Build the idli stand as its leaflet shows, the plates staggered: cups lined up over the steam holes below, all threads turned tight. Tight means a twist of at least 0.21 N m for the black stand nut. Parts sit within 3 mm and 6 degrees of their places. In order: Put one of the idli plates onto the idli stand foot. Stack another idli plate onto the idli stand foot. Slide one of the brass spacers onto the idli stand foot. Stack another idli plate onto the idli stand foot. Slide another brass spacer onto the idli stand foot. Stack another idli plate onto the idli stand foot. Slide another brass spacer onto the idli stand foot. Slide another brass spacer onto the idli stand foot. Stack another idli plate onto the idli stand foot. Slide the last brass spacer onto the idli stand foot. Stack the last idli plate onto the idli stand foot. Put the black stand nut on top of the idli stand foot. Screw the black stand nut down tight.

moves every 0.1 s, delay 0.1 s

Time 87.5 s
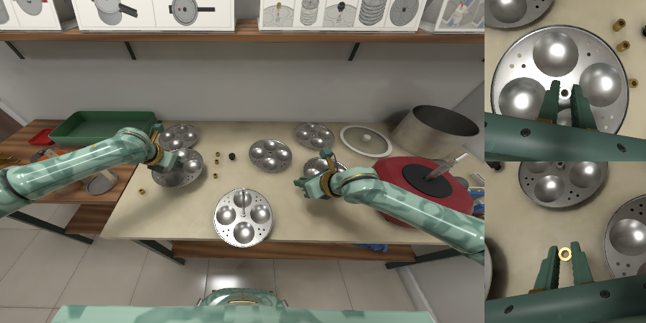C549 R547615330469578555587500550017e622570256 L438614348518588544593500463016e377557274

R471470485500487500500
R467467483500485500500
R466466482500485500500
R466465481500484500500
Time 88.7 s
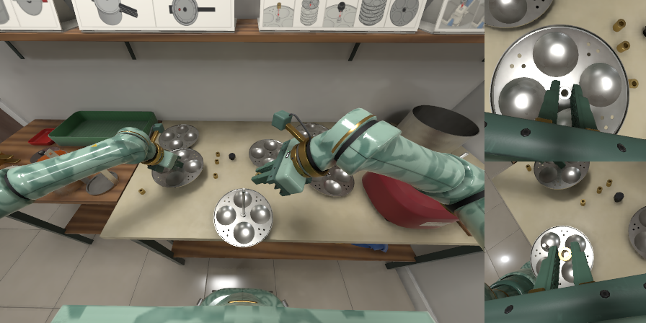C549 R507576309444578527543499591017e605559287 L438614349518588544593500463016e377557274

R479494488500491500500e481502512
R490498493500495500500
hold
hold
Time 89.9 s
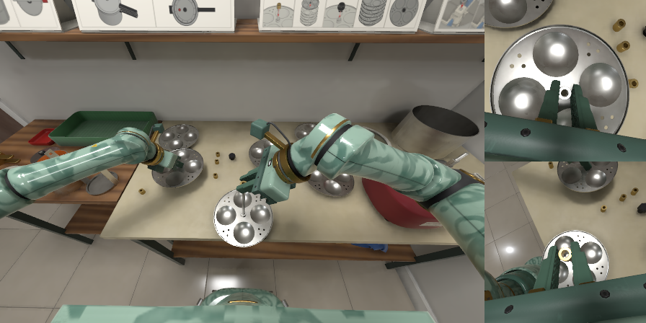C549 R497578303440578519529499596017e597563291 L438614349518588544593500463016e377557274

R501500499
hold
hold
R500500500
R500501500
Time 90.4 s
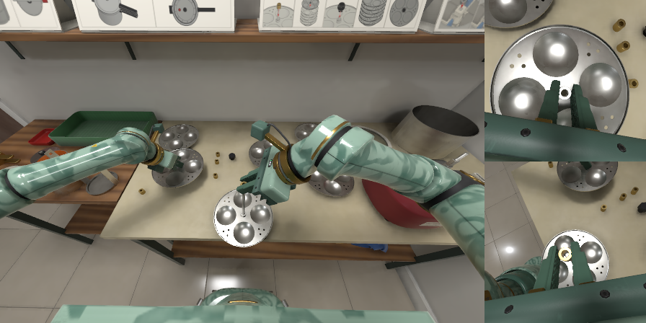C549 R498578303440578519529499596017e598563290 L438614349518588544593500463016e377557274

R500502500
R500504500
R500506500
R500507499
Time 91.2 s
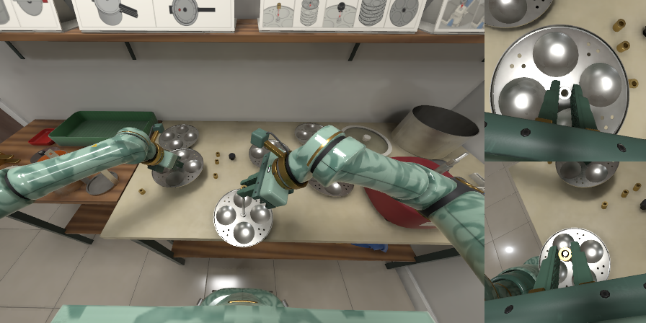C549 R498583303440578519529499596017e598566288 L438614349518588544593500463016e377557274

hold
hold
hold
hold
hold
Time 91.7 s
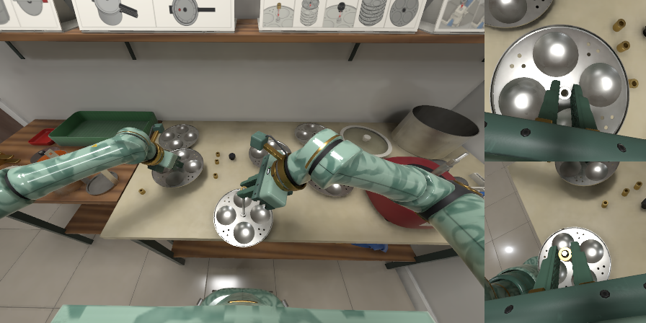C549 R498584303440578519529499596017e598567288 L438614349518588544593500463016e377557274

R500510499
R500522500
R500534500
R501541500e502527477
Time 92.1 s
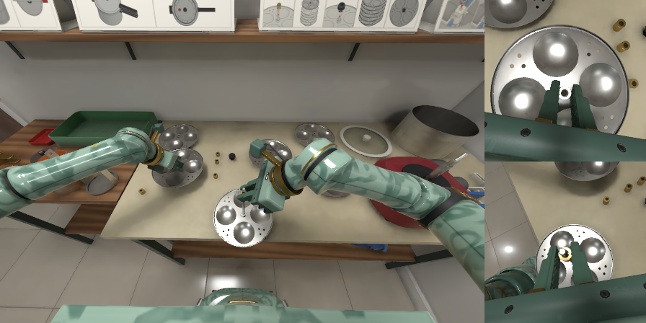C549 R498590303440578519529499596017e598571285 L438614349518588544593500463016e377557274

R501545500e502528475
R501543500e501523476
R501538500
R501531500
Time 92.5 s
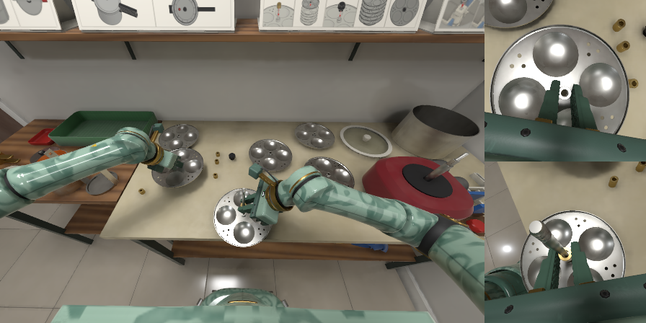C549 R498609303440578518529499596017e599581275 L438614349518588544593500463016e377557274

R500520500
R500511500500500500523
R501505500
hold
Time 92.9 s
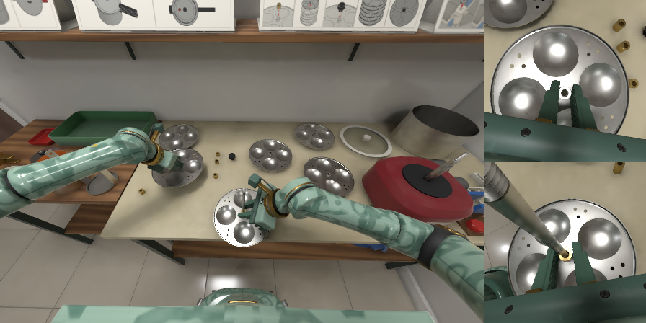C549 R498617303440578518529500596037e599585271 L438614349518588544593500463016e377557274

hold
R501498499 L501498499
R509491497 L507492495500502500500
R518485497500501500500 L514483489500506500500
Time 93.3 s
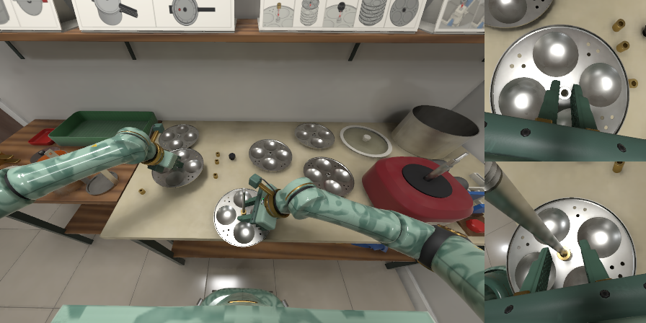C549 R498617303440578518529499596040e599585271 L438614349518588544593500463016e377557274

R524483503499505499500 L522472483500509500500
R526486512497509498500 L529465479500512500500
R525490523496513497500 L533462476500513500500
R524493529496516496500 L534462476500514500500
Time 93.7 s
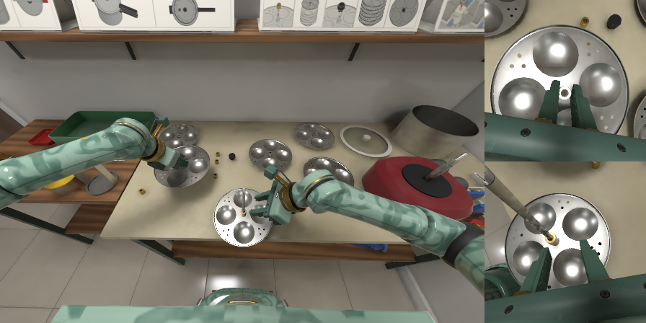C549 R507611305442579521536501593040e607579270 L447603342523588542587500451016e377554275

R524494531496517495500e502492507 L533461476500514500500
R524495531496517495500 L534461475499514500500
R524495532496517496500 L535462474499514500500
R524495532497517496500 L536464473500514500500
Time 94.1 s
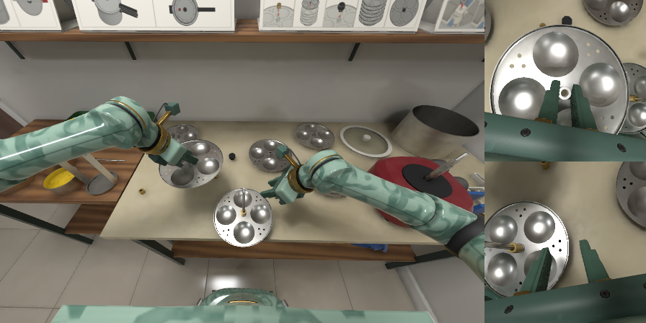C549 R519608320455584530560503580040e608575273 L463585330531588535574500433016e380548281

R524494531497517495500 L539469471500514500500
R524494530496516495500 L541476469500515500500
R524494531496517495500 L544485467499515500500
R524494530496517496500 L545492466499514500500
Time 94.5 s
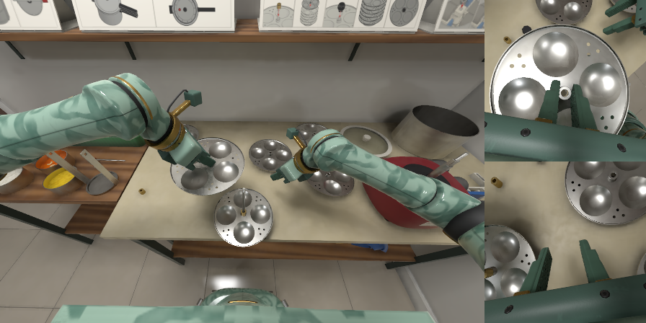C549 R529606334469589534578503563040e608570278 L479573318538588528559501419016e388542291

R524494530497516496500 L545496466500514499500
R523495527497515496500 L541499469500512499500
R516496520498512497500 L530504476500509499500
R509497511499507498500 L518509486500506500500
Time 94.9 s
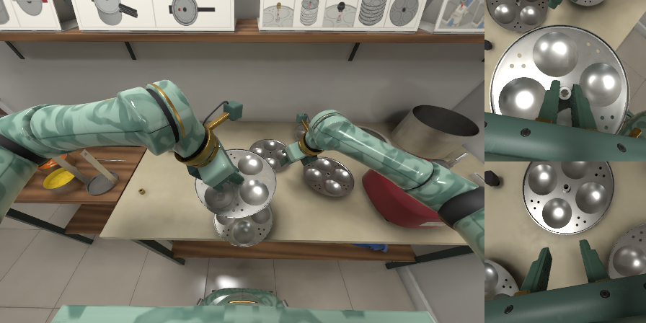C549 R538605345481592535589501545040e606565283 L496572306542588521544500410016e403540301

R504498505 L508513493
L502513498
L500509499
hold
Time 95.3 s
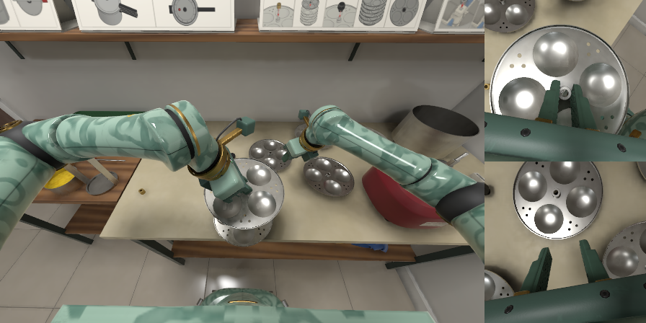C549 R541604348485593535592500540040e605564284 L501578302543588519539500408016e407544302

hold
hold
L499499502
L499500503
L499502502
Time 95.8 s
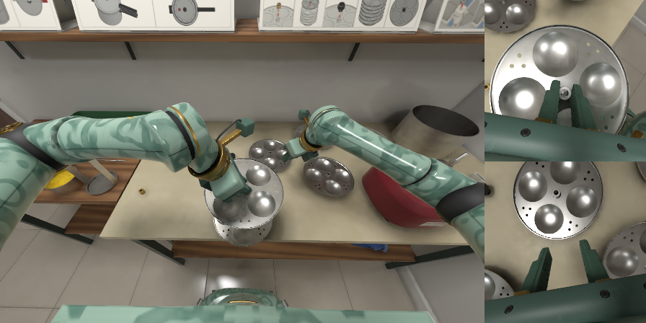C549 R541604348485592535592500540040e605564284 L500578303543588519539500408016e407545302

L499504500
L500506499
L500506499
L500507500
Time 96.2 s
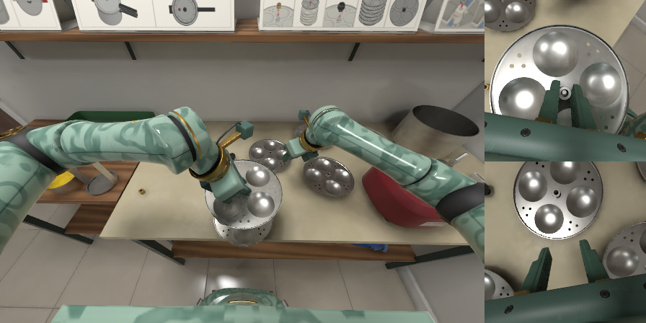C549 R541604348485592535592500540040e605564284 L500581303543588519539500408016e407547302

L500508500
L500507500
L499505499
L499503499
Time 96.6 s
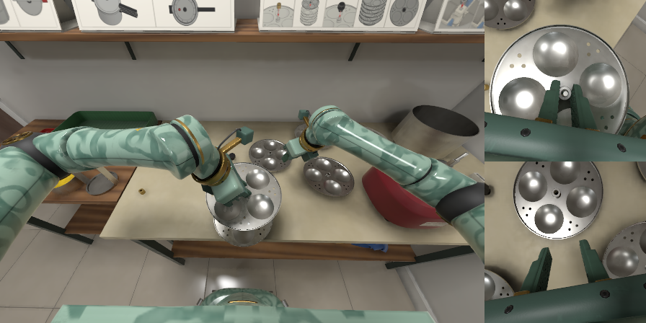C549 R541604348485592535592500540040e605564284 L500584303543588519539500408016e406549301

hold
hold
hold
L500508500
L500519500
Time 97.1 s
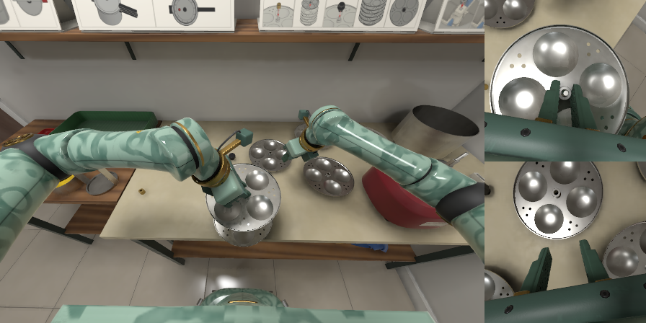C549 R541604348485592535592500540040e605564284 L500585303543588519539500408016e406550301

L500530500
L500537499
L499541499
L499539500
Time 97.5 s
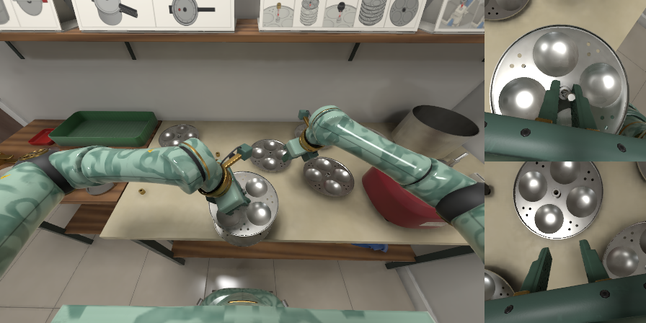C549 R541604348485592535592500540040e605564284 L500597303543588519539500408016e405559297

L500533500
L500525500
L500516499
L499509499500500500523
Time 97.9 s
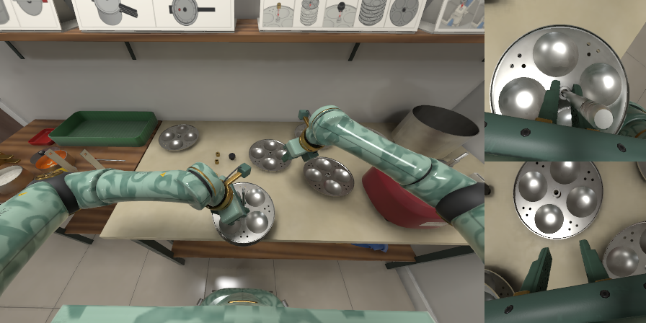C549 R541604348485592535592500540040e605564284 L500610303543588519539500408016e405568292

L499504499
hold
hold
L500501499
L499491498
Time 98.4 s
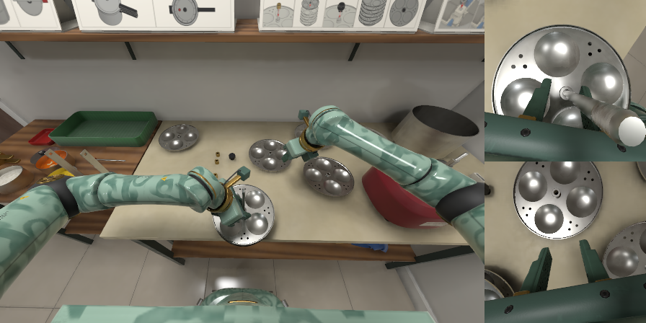C549 R541604348485592535592500540040e605564284 L500613304544588519539500408039e404569291

L496481498500499500500
L485478499501495500500
L473484501501490499500
L468493516501487499500e473494485
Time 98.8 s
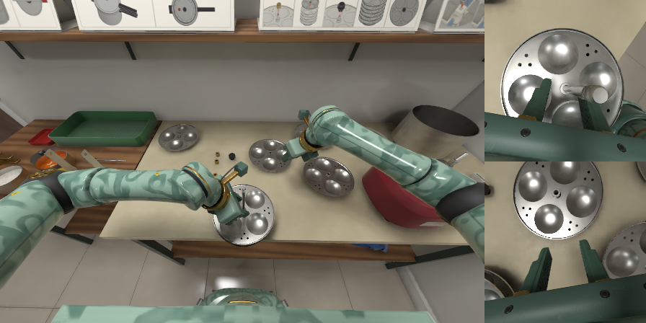C549 R541604348485592535592500540040e605564284 L497607303543588521542501409039e402566292

R498500500 L468499533501486499500e476495485
R491502502500499500500 L469502543501486499500e480494487
R480503505500498500500 L469503546501486499500
R466505508501497500500 L468503546502486499500
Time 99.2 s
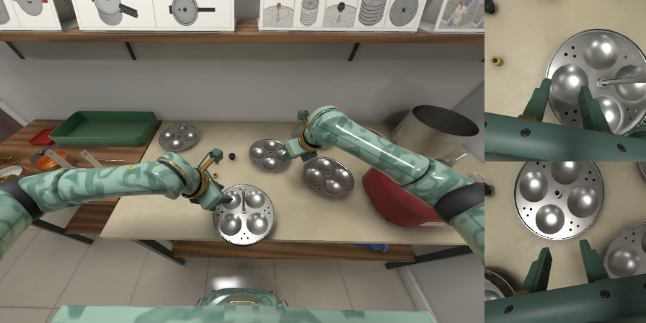C549 R539604349485592535592500540040e604564285 L484606315539587530559501419039e391563286

R456507511502496501500 L468503545502485499500
R450508512503495501500 L468503545502485499500
R448508513503494501500 L468503546502485500500
R448508513502494502500 L469503545502486500500
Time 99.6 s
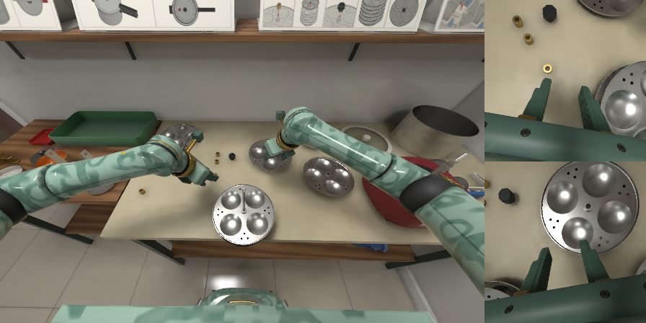C549 R525607352482592535590500544040e591568292 L472607332534586538573501432039e387561283

R448509513502494502500e455507511 L469502545502486499500
R448508513503495501500e453506509 L469502545502485499500
R448508512503495501500 L469502544502485499500
R447508512503494502500 L470503544502485499500
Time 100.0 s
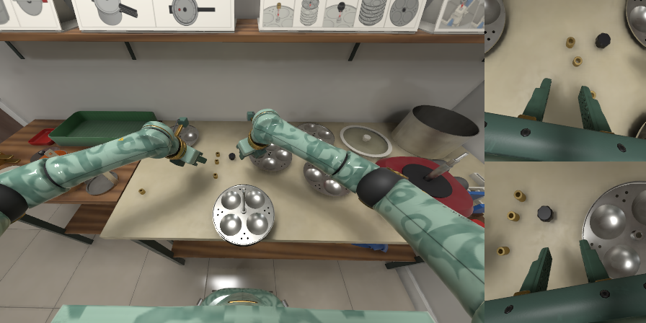C549 R500611359477591536585500553040e571570297 L457609354524585547588502452039e387560284

R449508512503494502500 L469503544503486499500
R454507511503495501500 L469502544503486499500
R461506509502496501500 L469502544502485500500
R474503506 L470503544502485500500
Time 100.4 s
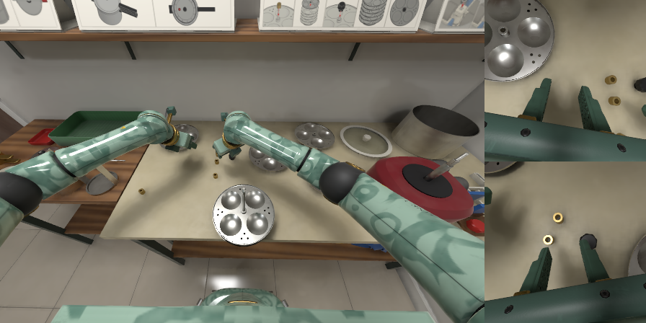C549 R478615364473589537580500560040e551567299 L443610374515583554596501471039e391560287

R486501504501499501500 L470502544502485499500
R495500502 L470502543502486499500
L472502541502487500500
L479502531502489500500
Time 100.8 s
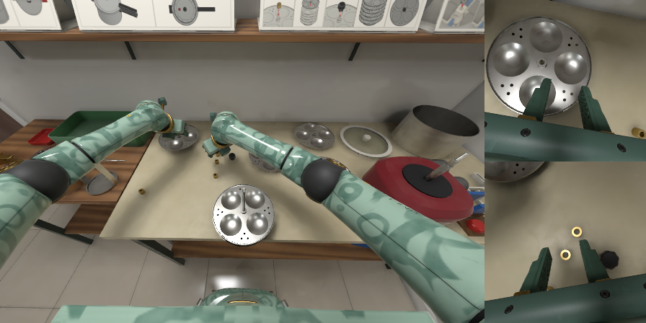C549 R471616366471588537579500562040e542565299 L430612393504582557600500493039e401559294

L487500520502493500500
L492499512501496500500
L496499507501497500500
L499500503
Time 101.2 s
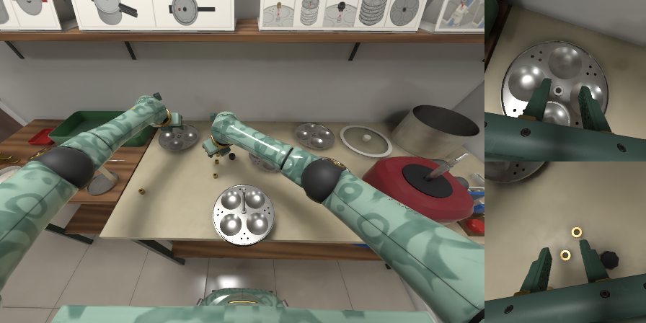C549 R471616366471588537579500562040e542565299 L422613403498581558600499504039e411557300

hold
hold
hold
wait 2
L501499500
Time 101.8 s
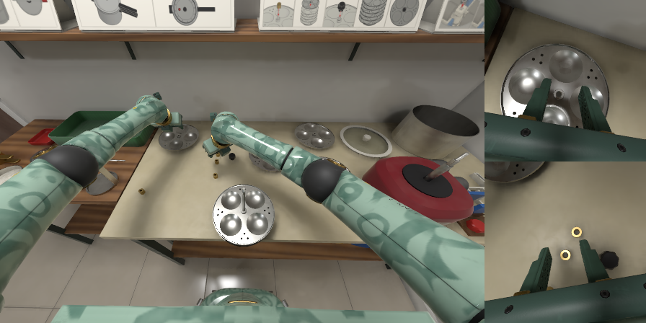C549 R471616366471588537579500562040e542565299 L422613404497581559600499506039e412557301

hold
hold
hold
R499509497 L499509500
R499519495 L497519500
